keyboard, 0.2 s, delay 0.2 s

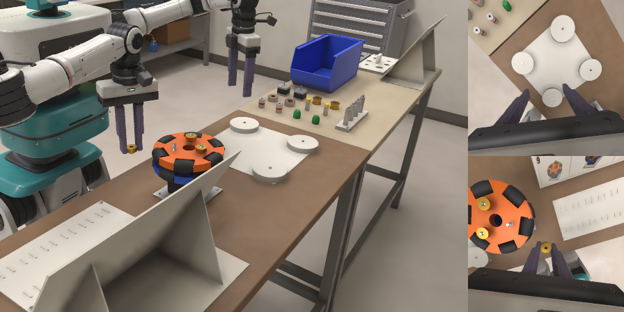R -218 514 961, 0 100 0, -86 0 -51, 26. L 44 468 1285, 0 100 0, 45 0 -90, 87. Base. Camera 1520, 3 48 88, 100 -6 0

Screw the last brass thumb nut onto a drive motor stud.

R> d26 r7 w1 q21 x10
